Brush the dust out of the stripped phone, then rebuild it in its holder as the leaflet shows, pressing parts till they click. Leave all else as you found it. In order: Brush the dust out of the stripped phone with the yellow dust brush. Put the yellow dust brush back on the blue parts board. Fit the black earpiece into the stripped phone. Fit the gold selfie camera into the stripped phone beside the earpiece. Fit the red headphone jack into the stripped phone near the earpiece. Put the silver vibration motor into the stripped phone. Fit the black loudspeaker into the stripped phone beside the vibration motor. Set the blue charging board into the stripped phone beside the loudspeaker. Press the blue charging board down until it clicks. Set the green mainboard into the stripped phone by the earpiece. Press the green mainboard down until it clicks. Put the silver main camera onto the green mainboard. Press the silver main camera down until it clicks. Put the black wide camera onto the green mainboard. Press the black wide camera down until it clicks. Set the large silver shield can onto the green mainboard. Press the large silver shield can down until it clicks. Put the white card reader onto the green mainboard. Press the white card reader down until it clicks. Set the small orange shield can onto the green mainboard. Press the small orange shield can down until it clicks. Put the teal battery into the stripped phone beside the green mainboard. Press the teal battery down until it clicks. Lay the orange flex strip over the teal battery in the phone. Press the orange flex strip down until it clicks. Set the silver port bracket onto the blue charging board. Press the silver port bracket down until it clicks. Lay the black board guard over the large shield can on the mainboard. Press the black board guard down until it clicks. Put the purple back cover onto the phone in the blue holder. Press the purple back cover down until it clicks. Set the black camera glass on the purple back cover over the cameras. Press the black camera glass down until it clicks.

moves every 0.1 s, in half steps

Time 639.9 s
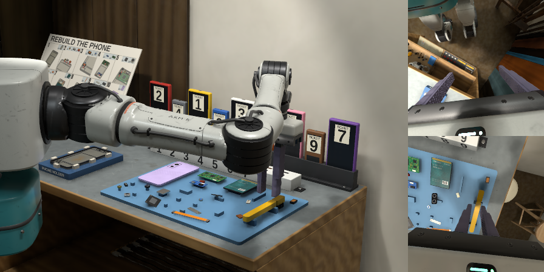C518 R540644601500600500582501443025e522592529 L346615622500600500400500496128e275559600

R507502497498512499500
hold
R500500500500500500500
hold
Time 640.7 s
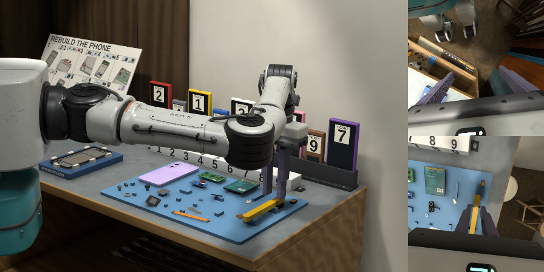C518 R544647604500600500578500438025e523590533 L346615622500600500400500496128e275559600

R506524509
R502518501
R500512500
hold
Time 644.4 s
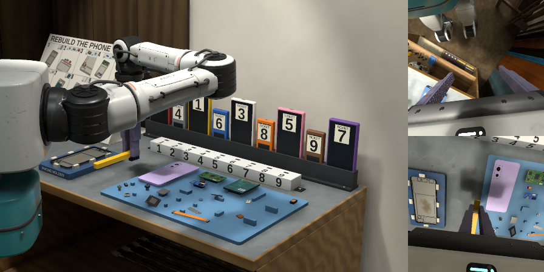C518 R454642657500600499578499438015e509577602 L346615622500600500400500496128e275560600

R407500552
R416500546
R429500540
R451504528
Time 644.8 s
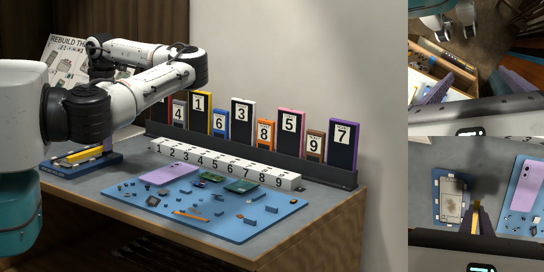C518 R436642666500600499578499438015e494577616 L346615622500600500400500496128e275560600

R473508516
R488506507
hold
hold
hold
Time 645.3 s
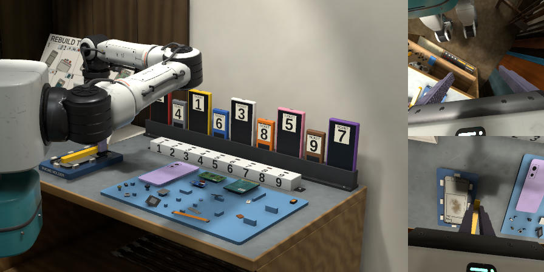C518 R434643668500600500578500438015e491577618 L346615622500600500400500496128e275560600

R478504512
R456510524
R448512526
R453514525
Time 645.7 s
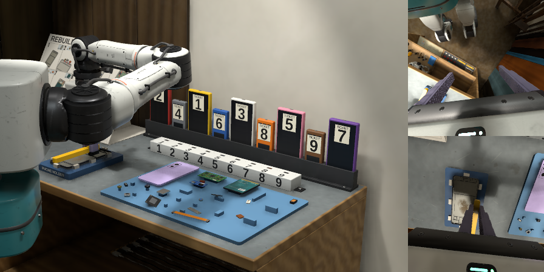C518 R426645672500600499579499438015e483578623 L346615622500600500400500496128e275560600

R471520515
R486524507
R473518521
R459508531
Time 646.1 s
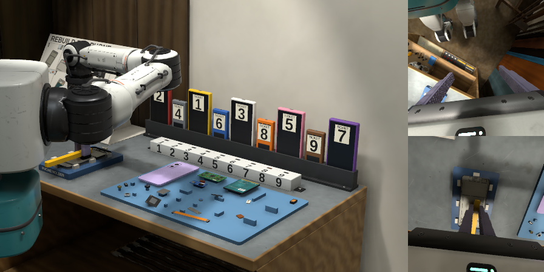C518 R421649676500600500578500438015e476580626 L346615622500600500400500496128e275560600

R493506503500498500500
R533508474e543496485
R513506494
R472506522
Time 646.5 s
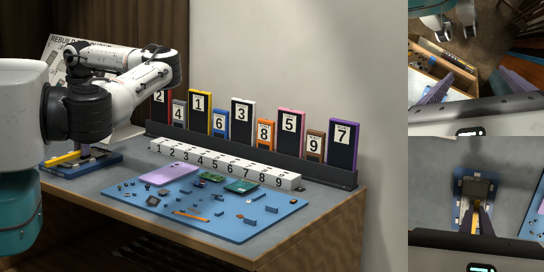C518 R421648676499600501579501438015e477579625 L346615621500600500400500496128e275560600

R487508499
R524508466
R506506480
R465506511
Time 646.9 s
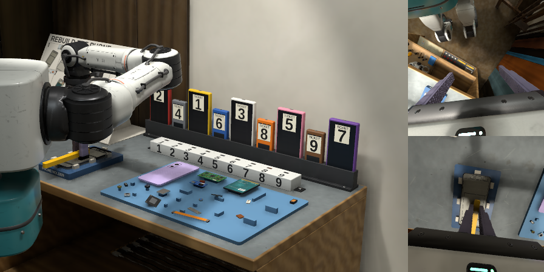C518 R420649674499600501579501438015e477579625 L346615621500600500400500496128e275560600

R481508493
R522508462
R504506479
R465506511
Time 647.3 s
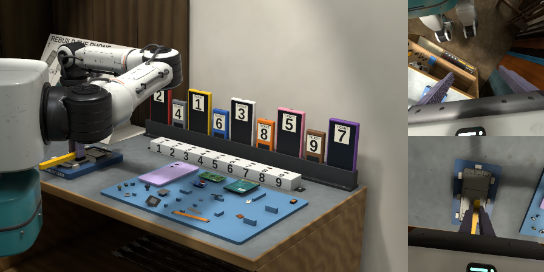C518 R419648671499600501579501438015e477579625 L346615622500600500400500496128e275560600

R482508495
R521508464
R504506479
R465506511
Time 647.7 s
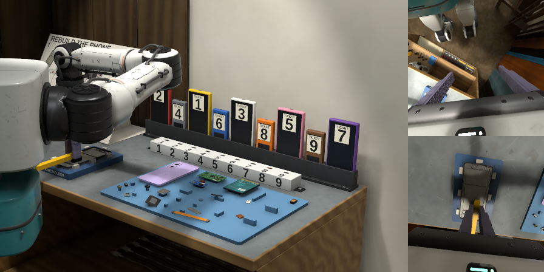C518 R416648669499600501579501438015e477579625 L346615621500600500400500496128e275560600

R485508498
R530508472
R513506491
R473506523
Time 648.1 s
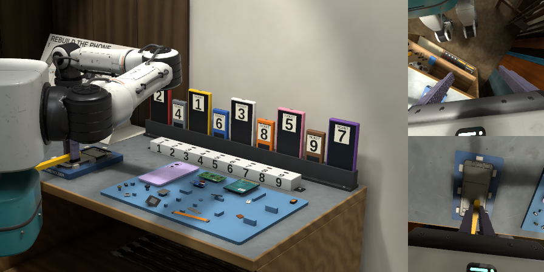C518 R415648668499600501579501438015e477579625 L346615621500600500400500496128e275560600

R491508506
R535504470
R540492471
R519480489
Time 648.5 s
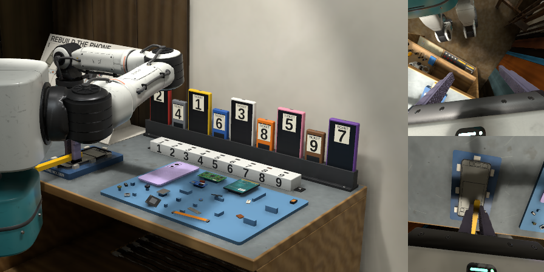C518 R418648666499600501579501439015e480579624 L346615622500600500400500496128e275560600

R538478489e532484483
R576486477e566488464
R600490469e584498450
R603492469e580500445
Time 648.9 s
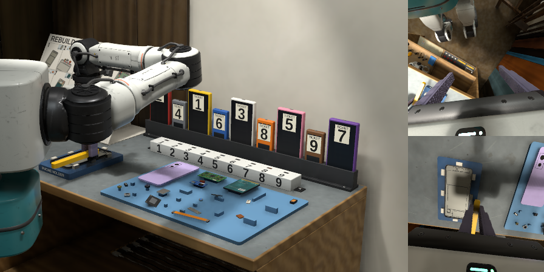C518 R432644662499600501579501439015e492577617 L346615622500600500400500496128e275560600

R595492470
R581494473
R548496484
hold
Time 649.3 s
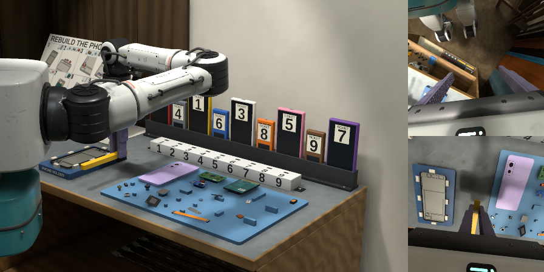C518 R449643657499600500579501439015e505577606 L346615622500600500400500496128e275560600

R500500500
hold
R503500499
R514500493
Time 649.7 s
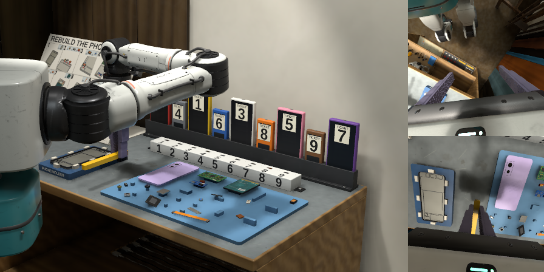C518 R449643657500600500579500439015e505577606 L346615622500600500400500496128e275560600

R531500484
R553500472
R572500461
R587500453
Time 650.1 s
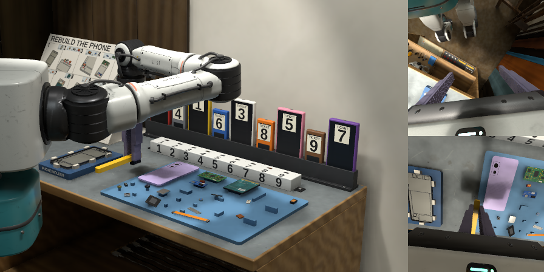C518 R460643651500600500579500439015e513579597 L346615622500600500400500496128e275560600

R596500450
R597500448
R597500448
R597500448
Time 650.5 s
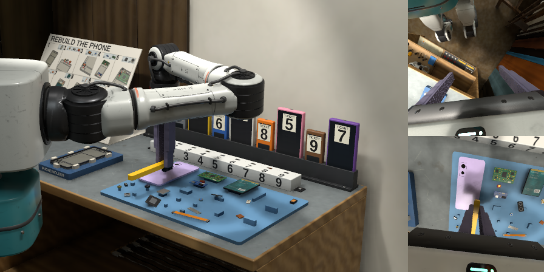C518 R481643639499600500579501439015e523582576 L346615622500600500400500496128e275560600

R597500448
R598500446
R600500448
R599500449
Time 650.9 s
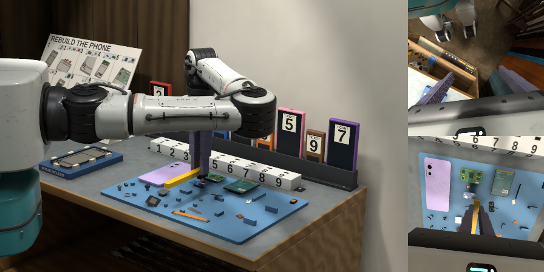C518 R501643629499600500579501439015e526585556 L346615622500600500400500496128e275560600

R597500448499502497500e496518431
R597500448e495520437
R597500448e493520448
R599504449e492512452
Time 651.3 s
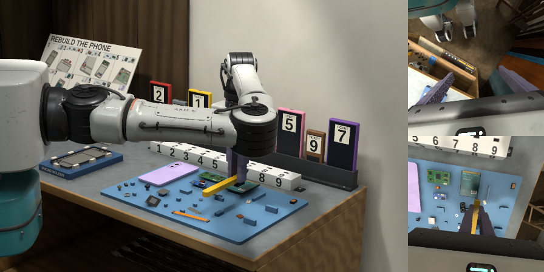C518 R525643616500600500579500438015e525589542 L346615622500600500400500496128e275560600

R595506452e493504460
R582516457e493504470
R565526465e493508477
R536532480
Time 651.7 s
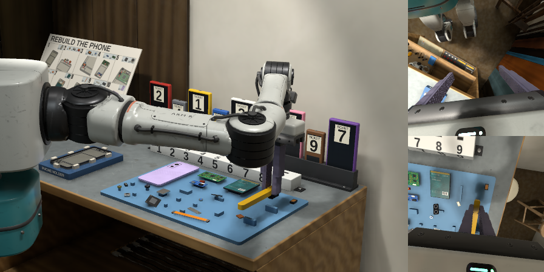C518 R543646606500600500578500438015e524591535 L346615622500600500400500496128e275560600

R510530495
R500522500
R499514502
hold
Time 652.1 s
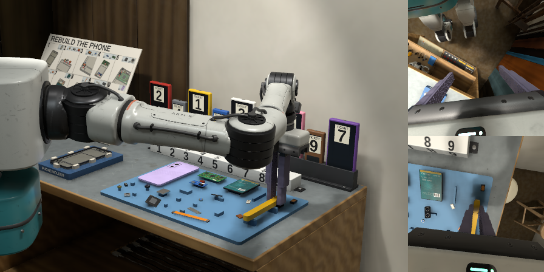C518 R544652605500600500579500438015e523591534 L346615622500600500400500496128e275559600

hold
hold
R500500500500500500511
hold
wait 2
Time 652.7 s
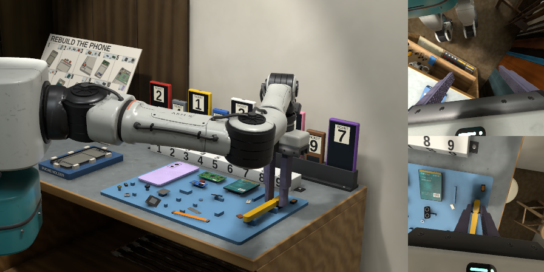C518 R544652605500600500579500438026e523591534 L346615622500600500400500496128e275559600

hold
hold
R500492500
R500476500
R500474500
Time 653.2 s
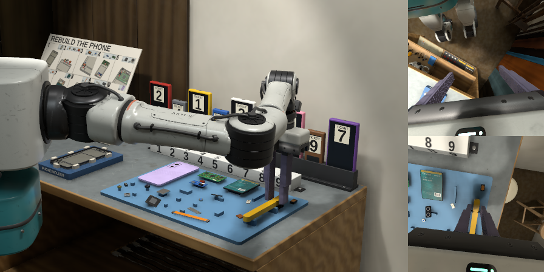C518 R544650605500600500579500438026e523591534 L346615622500600500400500496128e275559600

hold
hold
hold
R493486503500494500495
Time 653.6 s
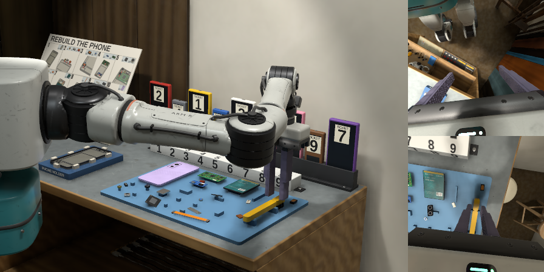C518 R544648605500600500579500438026e523591534 L346615622500600500400500496128e275559600

R484476506500486500500
R460482515500466500500
R437494524500446500500
R425500528500436500500e504504517
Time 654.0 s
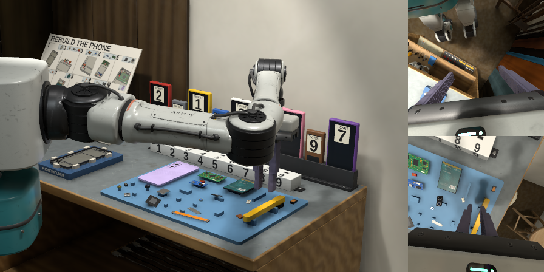C518 R536644609501600500592499460021e524590536 L346615622500600500400500496128e275559600

R422502529499434502500
R422500529499434502500
R421500530501434503500
R421500530501432503500
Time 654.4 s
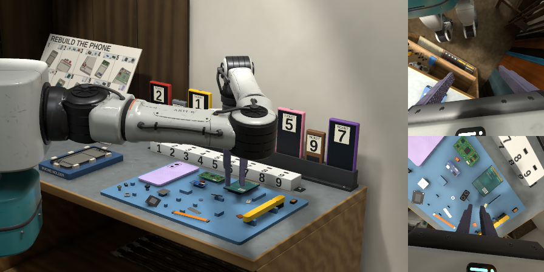C518 R521644614501600500600499504021e525589541 L346615622500600500400500496128e275560600

R422500529500432500500
R422500529500434500500
R422500529499434502500
R422500529499434502500
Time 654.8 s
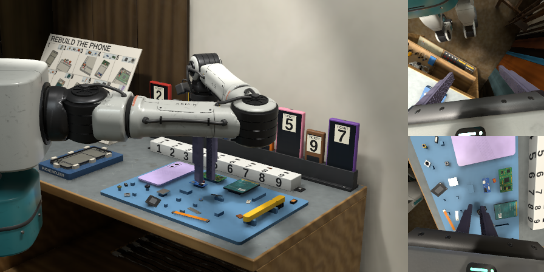C518 R501644622501600500581500559021e526586552 L346615622500600500400500496128e275560600

R422500529502434501500
R422500529502432501500
R422500529499432502500
R421500530499434502500
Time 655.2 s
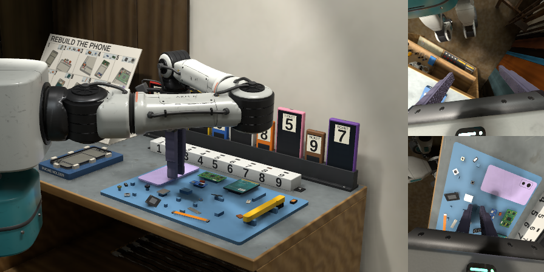C518 R484644628501600500540500591021e525584566 L346615622500600500400500496128e275560600

R423500531500434500500e482482569
R424500530502434501500
R424498530502436501500
R430500524499440502500
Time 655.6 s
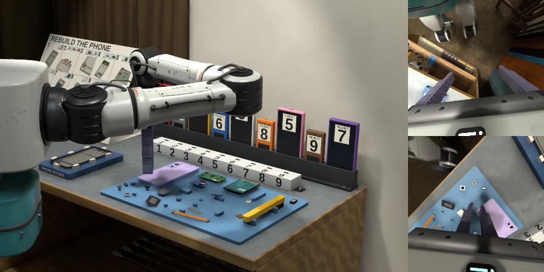C518 R467644635501600500491500600021e520580583 L346615622500600500400500496128e275560600

R439500521499448502500
R459504516502464501500
R477508509502480501500
R491508504
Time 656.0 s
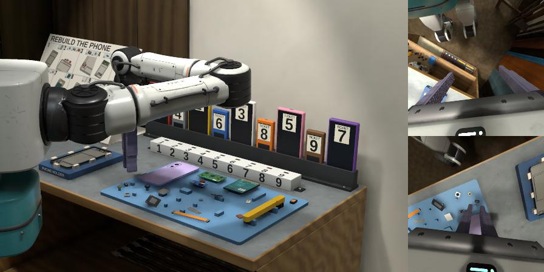C518 R457645639500600500462500593021e516580592 L346615622500600500400500496128e275560600

hold
R500500500500500500500
hold
R498502499
R487520494500504500500
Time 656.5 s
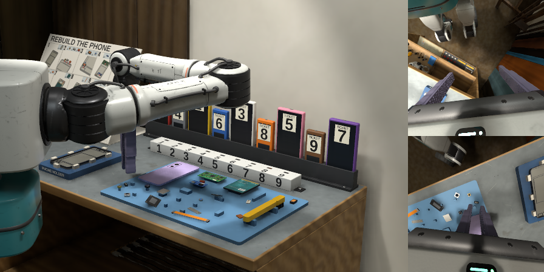C518 R457646639500600500462500592021e516580592 L346615622500600500400500496128e275560600

R478538490500508500500
R483538494500506500500
R494530498
R500522500
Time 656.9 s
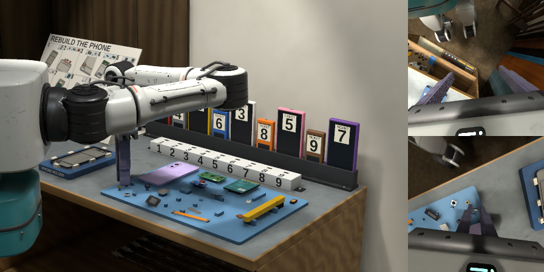C518 R454654637500600500465500594021e515582594 L346615622500600500400500496128e275560600

R500514500
R500506500
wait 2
R500500500500500500497
R500500500500500500496
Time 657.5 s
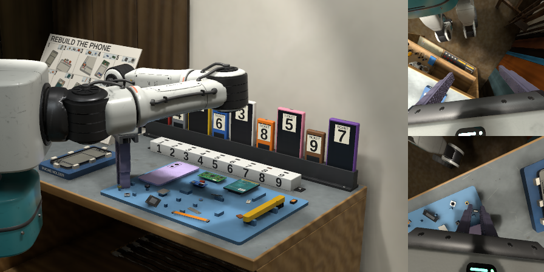C518 R454655637500600500465500594021e515583594 L346615622500600500400500496128e275560600

hold
R500500500500500500497
hold
R500500500500500500497
hold
hold
R500500500500500500496
R500500500500500500508
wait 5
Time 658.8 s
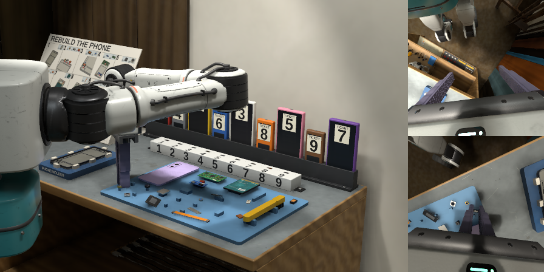C518 R454655637500600500465500594015e515583594 L346615622500600500400500496128e275560600

R500484500
R498468503
R492458521500494500500
R482454543500486500500
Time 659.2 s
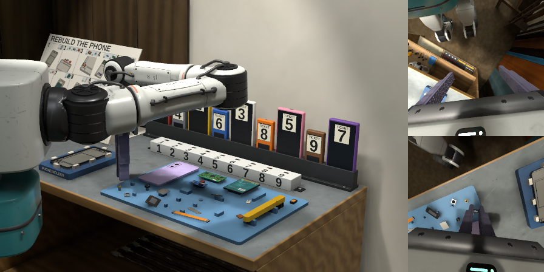C518 R453649639500600500463500593015e514581595 L346615622500600500400500496128e275560600

R472466565500480500500e459478552
R464482582500476500500e449482562
R462494590500474500500e444490562
R462500590503474499500
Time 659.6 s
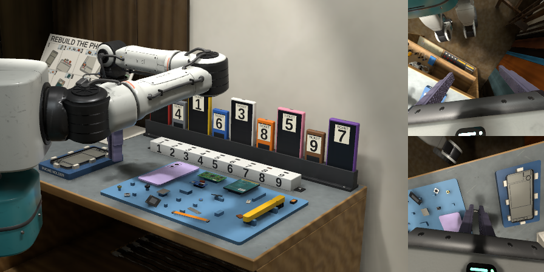C518 R446644656500600499448501585015e503577608 L346615622500600500400500496128e275560600

R462500590503472499500
R461500591503472499500
R462502592503474499500
R464504591503474499500
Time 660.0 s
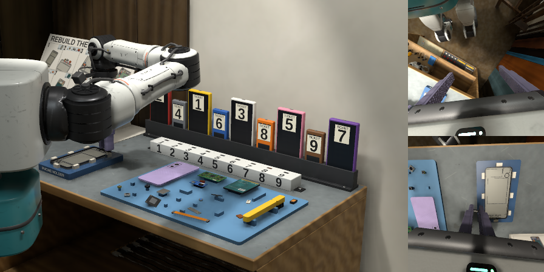C518 R437644676500600499431501573015e487578621 L346615622500600500400500496128e275560600

R468506579503476499500
R474510564504480500500
R485516538504488500500
R495520516
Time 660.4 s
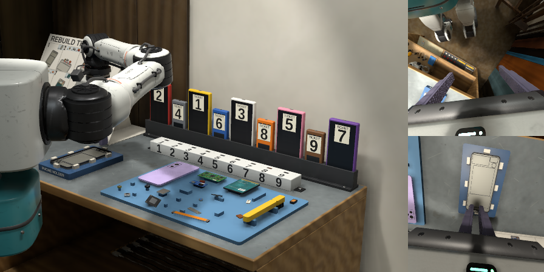C518 R431646689500600499421500562015e473579627 L346615622500600500400500496128e275560600

R500512507
R501504503500500500500
hold
hold
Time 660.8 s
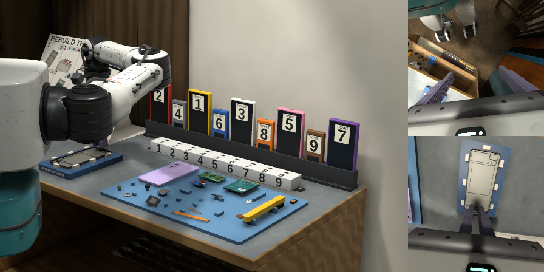C518 R431648690500600500421500561015e472580627 L346615622500600500400500496128e275560600

R500508500
R500516500
R500516500
R500510500
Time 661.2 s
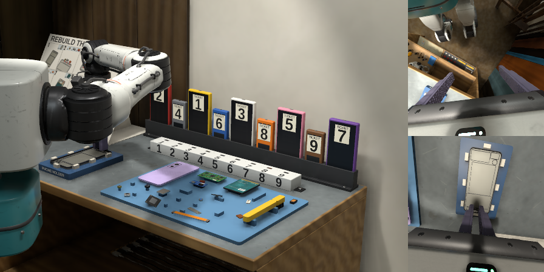C518 R431650690500600500421500562015e472581627 L346615622500600500400500496128e275560600

R500504500
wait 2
R500500500500500500510
R500500500500500500504
R500496500
R500490500
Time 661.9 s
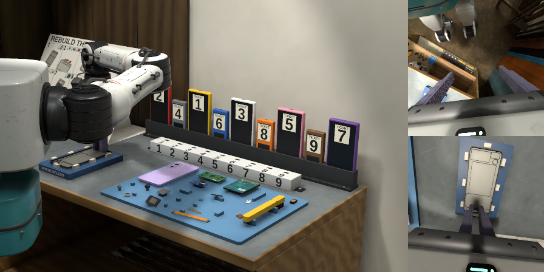C518 R431651690500600500421500562018e472582627 L346615622500600500400500496128e275560600

R493490503
R482496510
R478504512
R488510507
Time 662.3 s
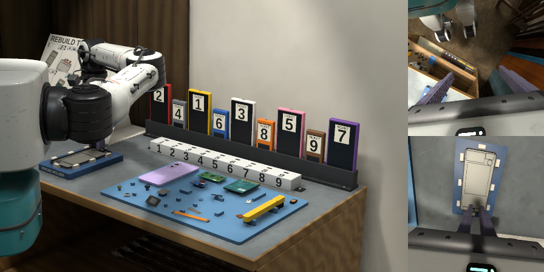C518 R428650692500600500421500562019e468581628 L346615622500600500400500496128e275560600

R499510502
R503508499
R500504500
hold
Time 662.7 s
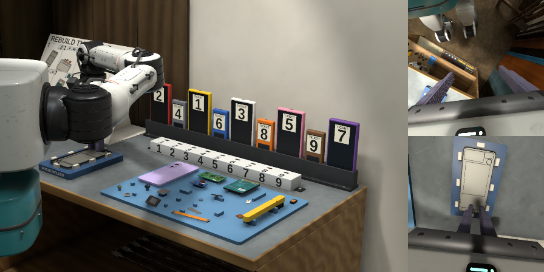C518 R428651692500600500421500562019e468582629 L346615622500600500400500496128e275560600

hold
R502484497500500500495
R506466487
R516464460
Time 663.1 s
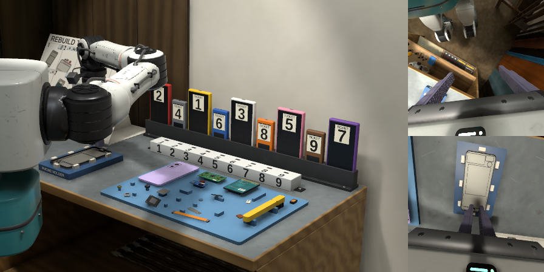C518 R429647690500600500421500562014e470580628 L346615622500600500400500496128e275560600

R528478430
R538490415
R541496410e586490455
R539500409
